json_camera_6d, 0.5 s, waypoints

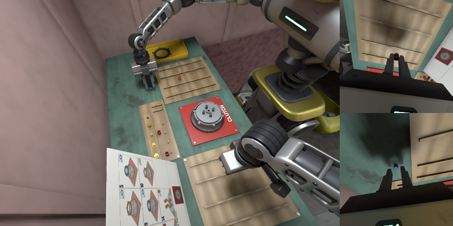R -100 -139 779, 16 75 64, 96 -27 7, 24. L 195 163 467, 9 54 84, -96 27 -7, 14. Base. Camera 599, -9 -54 -84
{"right": {"position": [-0.100, -0.139, 0.779], "rotation": [-0.222, -0.607, 0.763, 0.961, -0.269, 0.066], "gripper": 0.024}, "left": {"position": [0.195, 0.163, 0.467], "rotation": [0.264, 0.796, -0.544, -0.960, 0.272, -0.069], "gripper": 0.014}, "base": [0.000, 0.000, 0.000]}

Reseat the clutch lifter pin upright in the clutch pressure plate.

{"right": {"position": [-0.100, -0.139, 0.773], "rotation": [-0.262, -0.785, 0.562, 0.960, -0.270, 0.069], "gripper": 0.024}, "left": {"position": [0.195, 0.163, 0.467], "rotation": [0.264, 0.797, -0.543, -0.960, 0.272, -0.069], "gripper": 0.008}, "base": [0.000, 0.000, 0.000]}
